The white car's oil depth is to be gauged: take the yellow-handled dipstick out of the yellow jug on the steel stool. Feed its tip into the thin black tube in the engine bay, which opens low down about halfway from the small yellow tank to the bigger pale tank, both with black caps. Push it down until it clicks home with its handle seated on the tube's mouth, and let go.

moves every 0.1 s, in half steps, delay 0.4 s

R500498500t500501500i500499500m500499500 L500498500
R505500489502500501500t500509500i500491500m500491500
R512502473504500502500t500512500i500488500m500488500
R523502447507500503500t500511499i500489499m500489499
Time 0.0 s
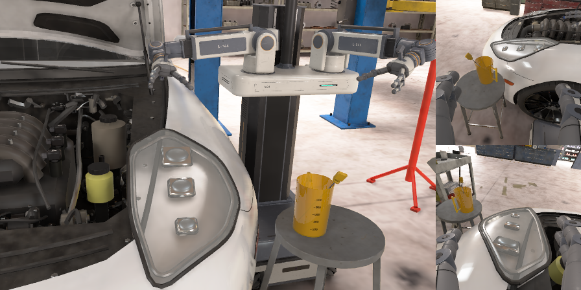C521 R458580615532534412410484460126t500425646i512574647m488574647e462556675 L636569599420542457452498588126t500575645i512426647m488426647e671543646

R532504422511502505500t500508499i500490499m500490499
R543504407514502508500t500506500i500489500m500489500
R550504402514502508500t500506500i500488500m500488500
R554500402515502506500t500506500i500488500m500488500
R561500402515502506500t500507500i500488500m500488500
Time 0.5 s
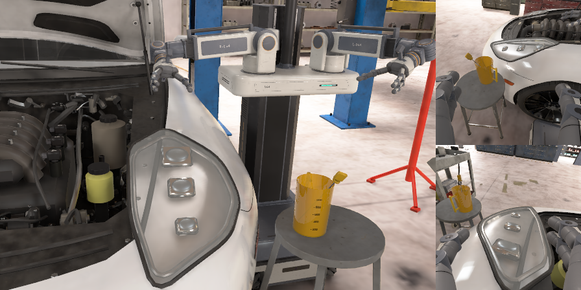C521 R461581606532538413410484460105t500438646i512560647m488560647e464555670 L636569599420542457452498588126t500575645i512426647m488426647e671543646

R565498406514502508500t500508500i500488500m500488500
R571496409514502508500t500509500i500488500m500488500
R575494413515500506500t500509500i500488500m500488500 L501498503
R580494417515500506500t500509500i500495500m500495500
R582494423515502506500t500509500i500495500m500495500
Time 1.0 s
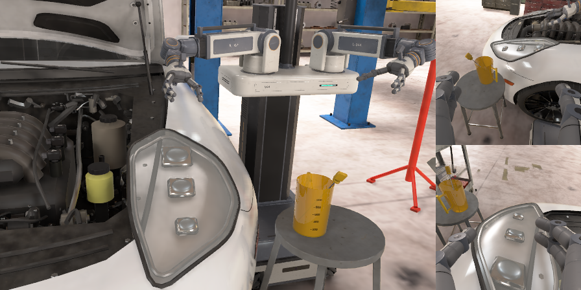C521 R475583580528552419410484459078t500448646i512543647m488543647e476550647 L636569599420542457452498588126t500575645i512426647m488426647e671543646

R586494429514502508500t500511500
R591496433514502508500t500502500i500497500m500497500
R594496436515502506500t500509498i500491498m500491498
R596496440515500506500t500502500i500499500m500499500
R598496445515500506500t500510498i500495499m500495499
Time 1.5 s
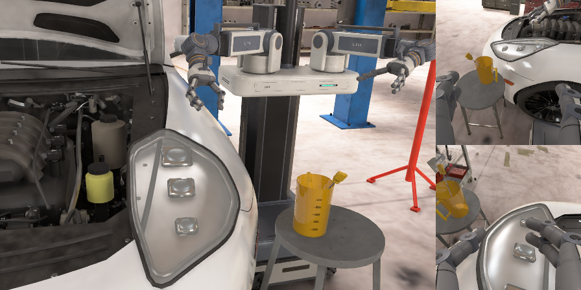C521 R495583558524565427411484457052t500462646i512531647m488531647e492544625 L636569599420542457452498588126t500575645i512426647m488426647e671543646

R601498448516502507500t500501501i500504501m500504501
R604500452516502507500
R606500457516502507500
R606502462516500507500
R606504462518500508500
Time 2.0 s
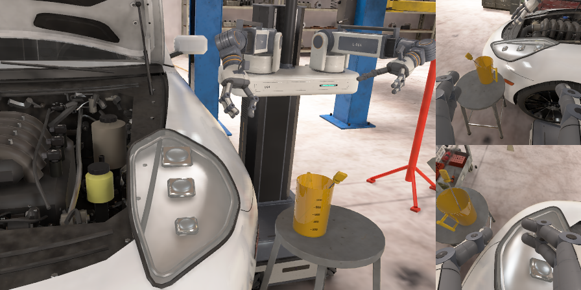C521 R521583541518576437412484455037t500471644i512525646m488525646e513538605 L636569599420542457452498588126t500575645i512426647m488426647e671543646

R606508462518502508500
R607512464518502508500
R607518466518500508500
R605524465518500508500
R600530466516500507500
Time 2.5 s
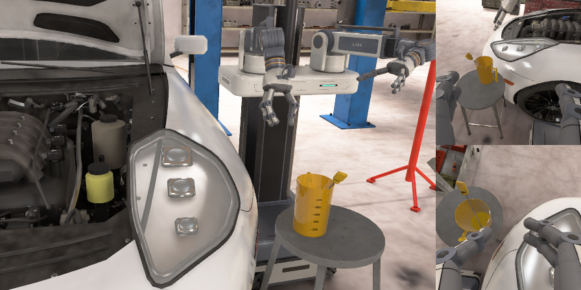C521 R549584530512586450412486454042t500470646i512529647m488529647e538534587 L636569599420542457452498588126t500575645i512426647m488426647e671543646

R587536466513500506500
R568540469509500504500
R545538476
R522532486
R507520494500500500500
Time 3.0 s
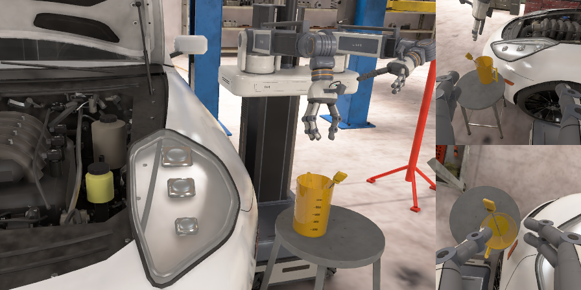C521 R576592520505594465413487452042t500470646i512529647m488529647e565535567 L636569599420542457452498588126t500575645i512426647m488426647e671543646

hold
hold
hold
hold
hold
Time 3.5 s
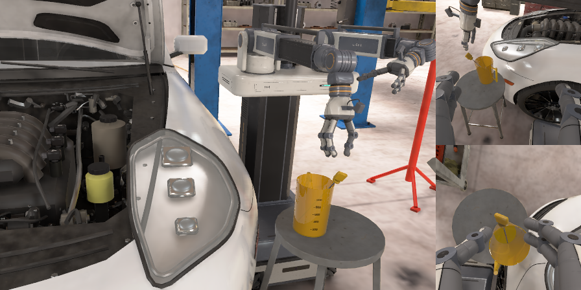C521 R585600515503595468413487452042t500470646i512529647m488529647e576542558 L636569599420542457452498588126t500575645i512426647m488426647e671543646

R498494504
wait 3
R497512501t500502500i500498500m500498500
R495528502t500508498i500494499m500494499
R495538502502500501500t500503499i500498499m500498499
R497540501t500508498i500494499m500494499
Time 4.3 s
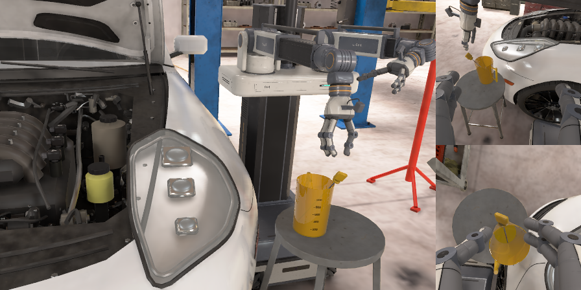C521 R584600515503595468413487452042t500470646i512529647m488529647e576542559 L636569599420542457452498588126t500575645i512426647m488426647e671543646

R500540496502500501500t500498501i500501501m500501501
R501536492i500501501m500501501
R503528488501502503500
R506522487
R509516484500500500500
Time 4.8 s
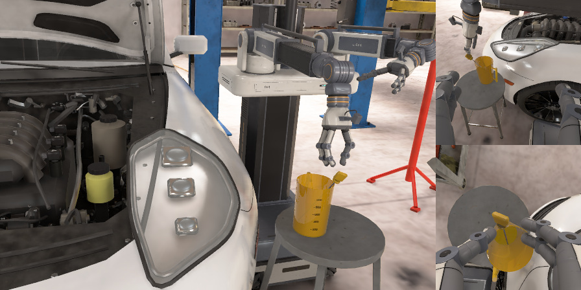C521 R584609515503595469413487452030t500476644i512524646m488524646e575548558 L636569599420542457452498588126t500575645i512426647m488426647e671543646

R508510486
R506506487
R504502491
R502500496
hold
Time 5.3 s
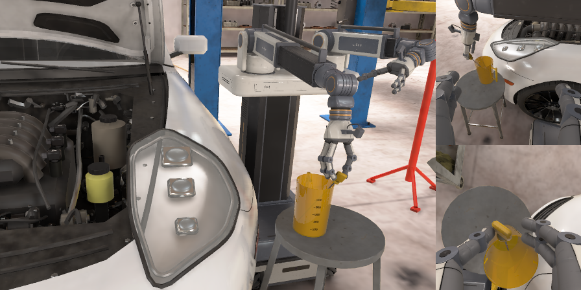C521 R585616511502595470413487452036t500473646i512525647m488525647e577555554 L636569599420542457452498588126t500575645i512426647m488426647e671543646

hold
hold
R498494505503486493500t500502500i500498500m500498500
R498494510507472484500t500509497i500493498m500493498
R496492509507468479500t500503499i500498499m500498499
R496492509507470479500t500509497i500493498m500493498
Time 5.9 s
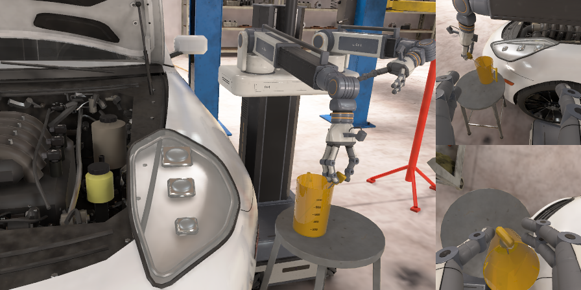C521 R586617509502595470413487452036t500473646i512525647m488525647e578556552 L636569599420542457452498588126t500575645i512426647m488426647e671543646

R498494505504480486500t500499502i500501501m500501501
R498496504t500502500i500498500m500498500
Rt500496502i500502501m500502501
hold
Rt500502501i500498501m500498501
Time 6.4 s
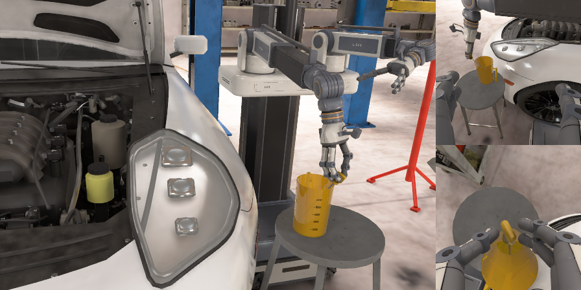C521 R586616511522595478425501433022t500480643i512520645m488520645e569556550 L636569599420542457452498588126t500575645i512426647m488426647e671543646

Rt500504500i500496500m500496500
Rt500505500
Rt500505500i500495500m500495500
Rt500505500i500496500m500496500
Rt500505500i500496500m500496500
Rt500505500i500495500m500495500
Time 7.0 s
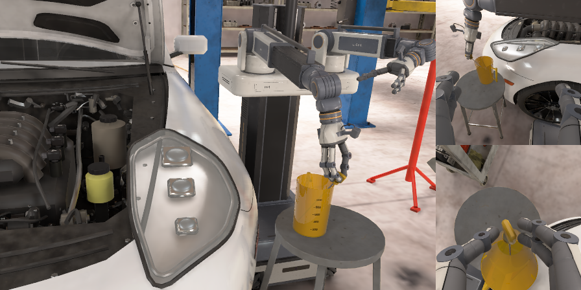C521 R586616511523595478426502432022t500480645i512519647m488519647e567556549 L636569599420542457452498588126t500575645i512426647m488426647e671543646

Rt500505500m500495500
Rt500503500i500495500m500498500
Rt500504498i500498499m500497499
Rt500512494i500492496m500491496
Rt500520489i500486493m500485493
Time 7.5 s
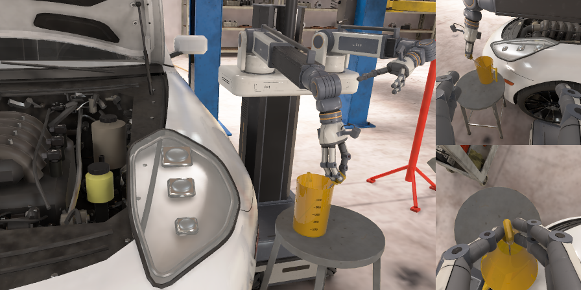C521 R586616511523595478426502433009t500487646i512513646m488514647e567556549 L636569599420542457452498588126t500575645i512426647m488426647e671543646

Rt500522488i500484492m500483492
Rt500521489i500484493
Rm500482492
hold
hold
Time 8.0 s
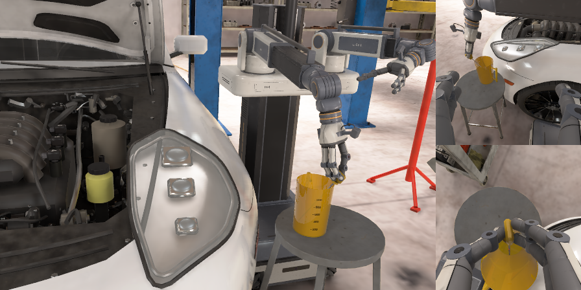C521 R586616511523595478426502433005t500489645i512511646m488512647e567556549 L636569599420542457452498588126t500575645i512426647m488426647e671543646

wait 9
R499480502497500497500
R498458504494500493500
R492428509487502485500
R485408513481502479500
R476400520476502474500
R472400525475502473500
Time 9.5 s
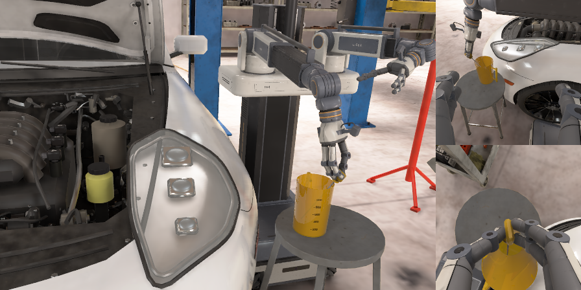C521 R586614511524594477426502432004t500490645i512511646m488512647e567555550 L636569599420542457452498588126t500575645i512426647m488426647e671543646

R465400530475502473500
R463402534475502472500
R457406538477502472500
R454410541477502477500
R455422537482500481500
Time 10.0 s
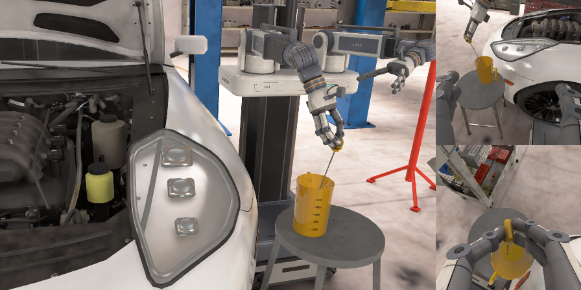C521 R581590515541581459426504433004t500490645i512511646m488512647e555541563 L636569599420542457452498588126t500575645i512426647m488426647e671543646

R461436533487500485500
R472454525491500490500t500519490m500482491
R481468518494500493500
R490484509
hold
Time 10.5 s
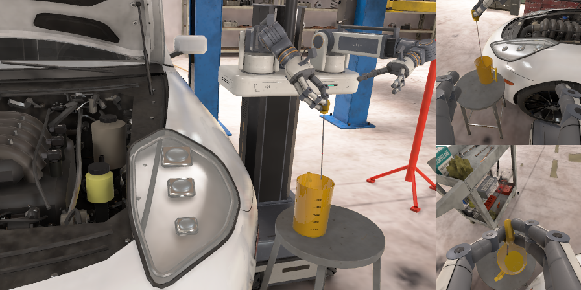C521 R570567524555562444426507433004t500490645i512511646m488512647e538532582 L636569599420542457452498588126t500575645i512426647m488426647e671543646

hold
hold
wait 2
R501498503
hold
hold
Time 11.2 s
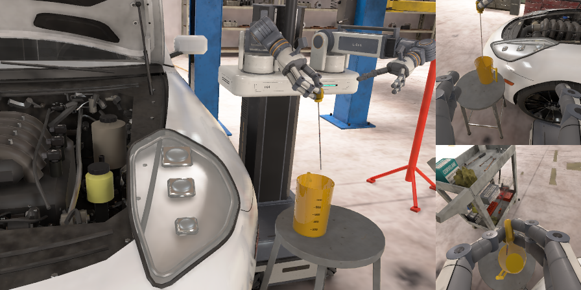C521 R567561527558558442426507433004t500490645i512511646m488512646e533529587 L636569599420542457452498588126t500575645i512426647m488426647e671543646

hold
R484492511500504500500
R464486521499506502500
R437478534499510502500
R420474543501514503500
R408472551501518503500
R402472553501520503500
R400474552501522503500
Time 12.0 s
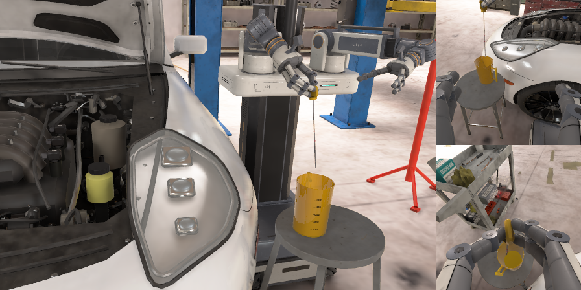C521 R562560530555558440424507436004t500490645i512511646m488512646e531528590 L636569599420542457452498588126t500575645i512426647m488426647e671543646

R400476552501522503500
R400478552503524503500
R400480552503524503500
R402482553503524503500
R402484555500524504500
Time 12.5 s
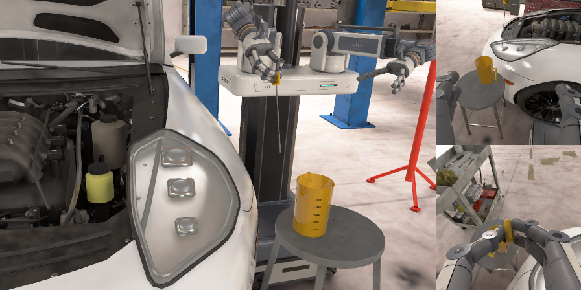C521 R537553543543559432413505450004t500490645i512511646m488512646e518523606 L636569599420542457452498588126t500575645i512426647m488426647e671543646

R400486552500526504500
R400486552503526503500
R400488552503526503500
R400492552502526505500
R400494552502526505500
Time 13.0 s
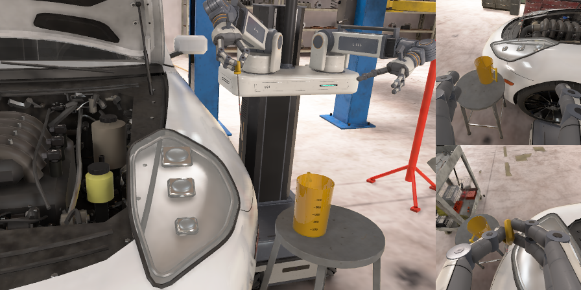C521 R510549557526561425405503470004t500490645i512511646m488512646e506519622 L636569599420542457452498588126t500575645i512426647m488426647e671543646

R400496552501526503500
R400496552501528503500
R400498552502528505500
R400498552502526505500
R400498552503524503500
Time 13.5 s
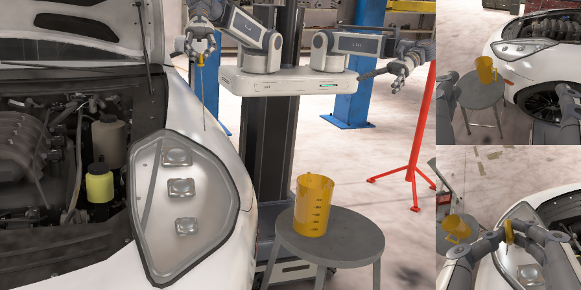C521 R483547571505563423400501494004t500490645i512511646m488512646e495517635 L636569599420542457452498588126t500575645i512426647m488426647e671543646

R400498552503524503500
R400500552500526504500
R400502552500524504500
R400506552503524503500
R401510551503522503500
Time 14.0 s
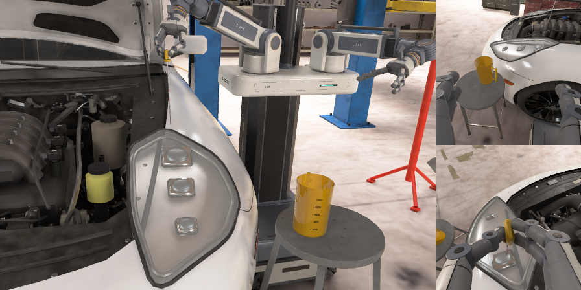C521 R456547585486565425401498517004t500490645i512511646m488512646e484516645 L636569599420542457452498588126t500575645i512426647m488426647e671543646

R401516551501522503500
R404524549501520503500
R407532548500518504500
R409544547501514503500
R414554545501510503500
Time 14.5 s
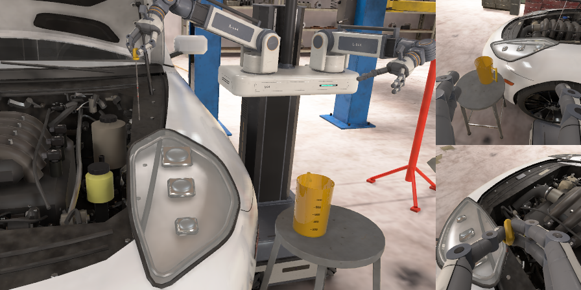C521 R429550599469565431407495537004t500490645i512511646m488512646e470517653 L636569599420542457452498588126t500575645i512426647m488426647e671543646

R423568540
R435576535
R449576526
R466570518
R482554512
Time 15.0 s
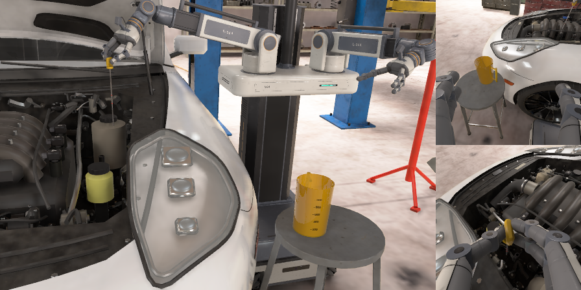C521 R404561612459564436413493548004t500490645i512511646m488512646e454525660 L636569599420542457452498588126t500575645i512426647m488426647e671543646

R490534509
R496514505
hold
hold
hold
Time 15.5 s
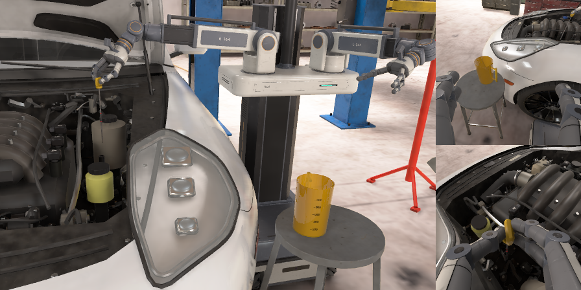C521 R394580617458564436413492549004t500490645i512511646m488512646e443540664 L636569599420542457452498588126t500575645i512426647m488426647e671543646

hold
hold
R503498499
Rt500518491i500483492m500482491
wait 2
R499506493
R498518484
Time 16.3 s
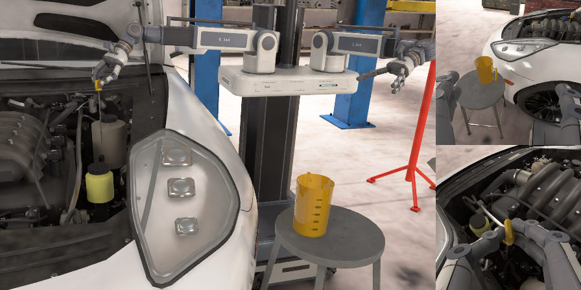C521 R394581617458564436413492549004t500490645i512511646m488512646e442542664 L636569599420542457452498588126t500575645i512426647m488426647e671543646

R498528484
R500532491
R502534496
R502534501
R502544501
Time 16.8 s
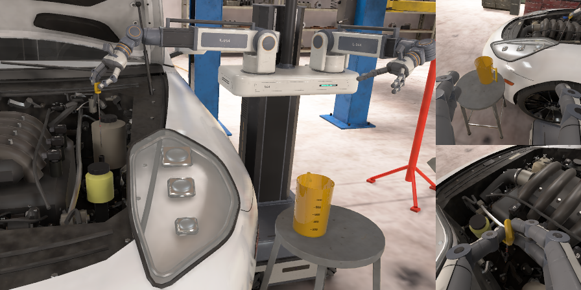C521 R393584615458564436413492549004t500490645i512511646m488512646e442544663 L636569599420542457452498588126t500575645i512426647m488426647e671543646

R499554502
R500572500
R502588501
R502598501
R502600501
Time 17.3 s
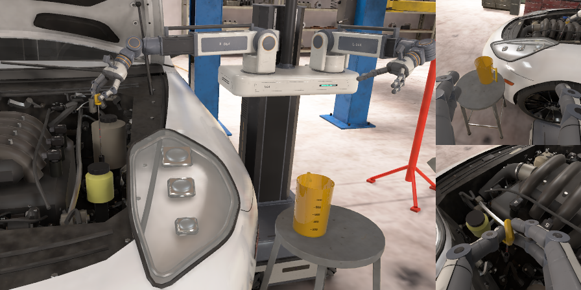C521 R393595614458565436413492549004t500490645i512511646m488512646e442552662 L636569599420542457452498588126t500575645i512426647m488426647e671543646

R500598500
R500594500
R502584501
R502572501
R502552501
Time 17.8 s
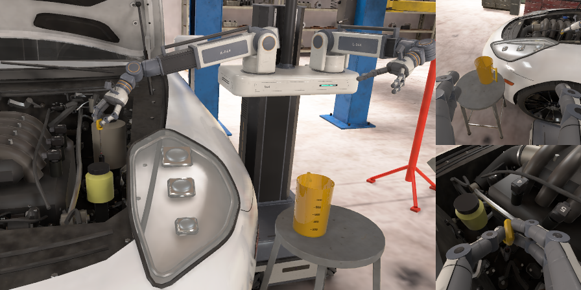C521 R393620614458564436413492549004t500490645i512511646m488512646e441571662 L636569599420542457452498588126t500575645i512426647m488426647e671543646

R502534501
R499514502
hold
hold
R502496501
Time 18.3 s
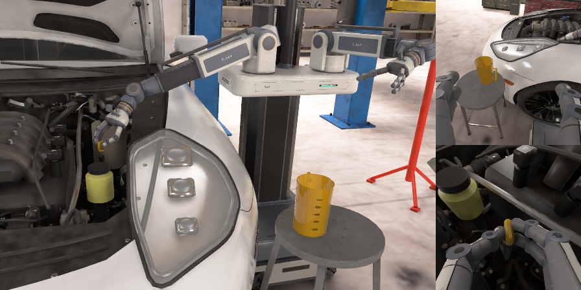C521 R393639614458565436413492549004t500490645i512511646m488512646e440589661 L636569599420542457452498588126t500575645i512426647m488426647e671543646

R502498501
R502502501
R503508503
R503512503
R501514503
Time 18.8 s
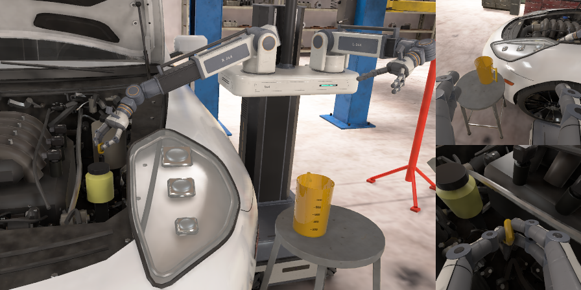C521 R393641614458565436413492549004t500490645i512511646m488512646e440591661 L636569599420542457452498588126t500575645i512426647m488426647e671543646

R500516500
R502518501
R502526501
R502530501
R503530499501498498500t500520489i500484493m500483493
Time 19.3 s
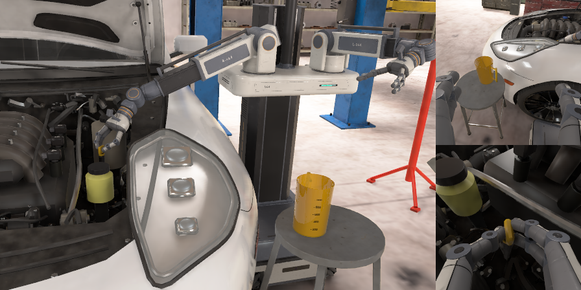C521 R394643615458564436413492549004t500490645i512511646m488512646e440593661 L636569599420542457452498588126t500575645i512426647m488426647e671543646

hold
hold
hold
R500512500
R500500500
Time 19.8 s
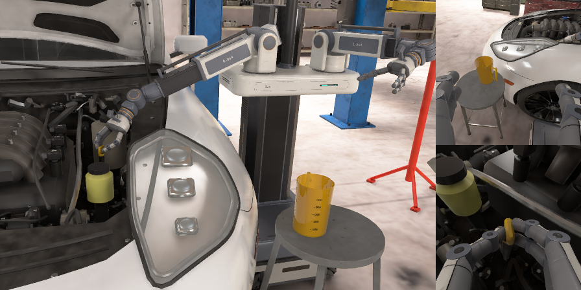C521 R394644615457563435413491549004t500491644i512511646m488512646e440595661 L637569599420541457452498588126t500575645i512426647m488426647e671543646

R500494500
R500492500
R502492501
R502492501
hold
hold
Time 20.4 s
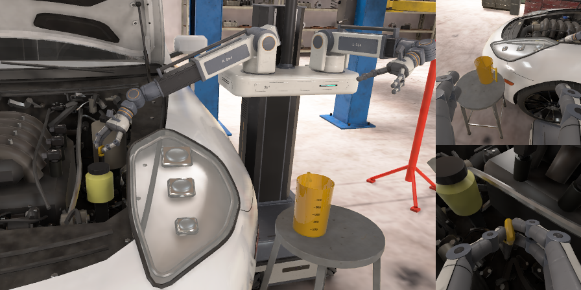C521 R394644615458564436413492549004t500491644i512512646m488512647e440594662 L636569599420542457452498588126t500575645i512426647m488426647e671544646

R502494501t500510496i500491497m500491497
R502496501t500501500i500499500m500500501
Rt500499500i500501500m500502500
R502498501t500498499i500502499m500503499
Rt500497499i500503499m500504499
R501496503t500491500i500508500m500507500
R501488503t500482501i500516500m500515500
R502474505t500476501i500522500m500521500
R506456507i500517500
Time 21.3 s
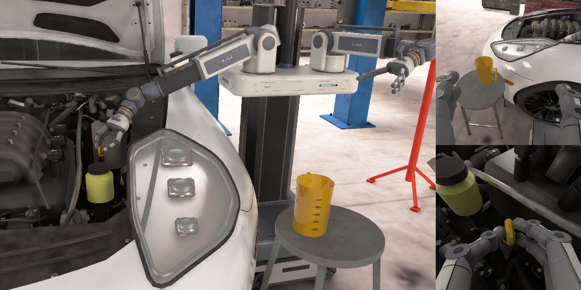C521 R394643614458564436413492549009t500488645i512514647m488515647e440593661 L636569599420542457452498588126t500575645i512426647m488426647e671543646

R509442508
R516428509
R522414510m500501500
R526408509t500499500
R529410508
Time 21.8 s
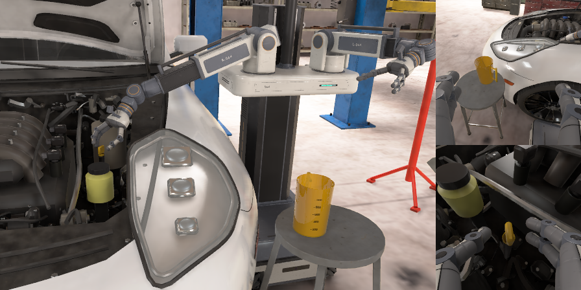C521 R394638615459564436413492548052t500465645i512534646m488534647e441589662 L636569599420542457452498588126t500575645i512426647m488426647e671543646

R528422506
R524434504
R518452504
R512468503
R505484502
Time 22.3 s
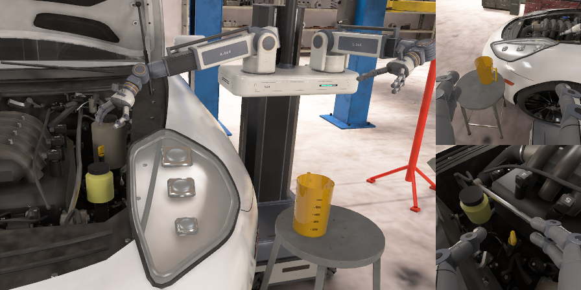C521 R400617617459565436413492548060t500461645i512538646m488538647e448571665 L636569599420542457452498588126t500575645i512426647m488426647e671543646

R502494501
hold
hold
hold
hold
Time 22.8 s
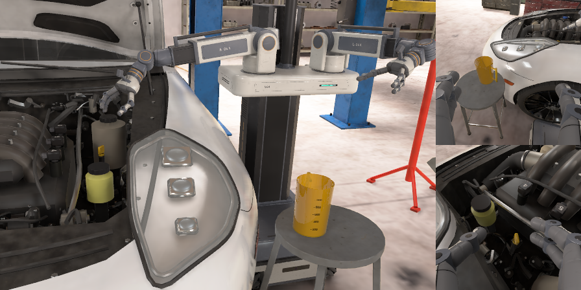C521 R404606618459564436413492548060t500461645i512538646m488538647e452562666 L636569599420542457452498588126t500575645i512426647m488426647e671543646

hold
R499498502
hold
hold
hold
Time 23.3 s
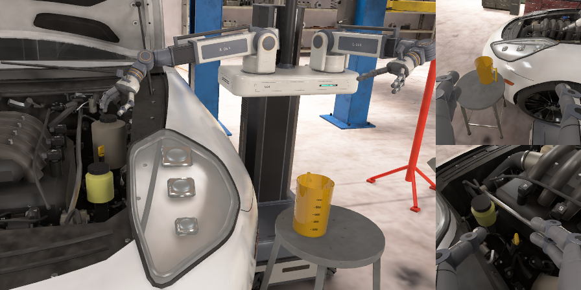C521 R404606618459564436413492548060t500461645i512538646m488538647e452562666 L636569599420542457452498588126t500575645i512426647m488426647e671543646

hold
hold
hold
hold
hold
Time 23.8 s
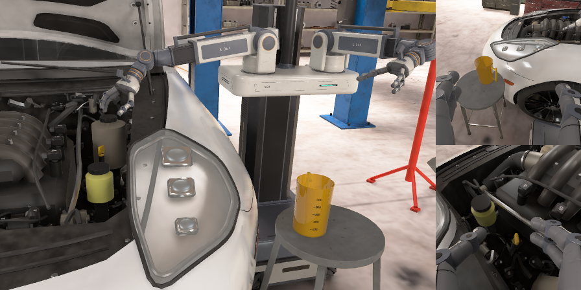C521 R404606618459564436413492548060t500461645i512538646m488538647e452562666 L636569599420542457452498588126t500575645i512426647m488426647e671543646

done
